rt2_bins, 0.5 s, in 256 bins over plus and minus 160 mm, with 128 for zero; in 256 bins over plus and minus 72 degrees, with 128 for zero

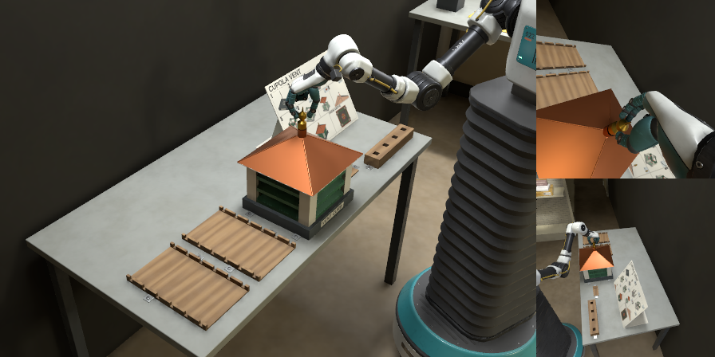R 612 -316 332, -1 0 -100, 81 -58 -1, 24, tips 15 28 124, 24 67 125, 7 66 125, -10 40 63, -22 39 57. Base. Camera 1499 984 1222, -41 -70 -58, -86 50 1

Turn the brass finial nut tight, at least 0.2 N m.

0 128 128 127 128 128 230 192 128 128 128 128 128 128 128 128 128 128 128 130 128 128 129 128 128 128
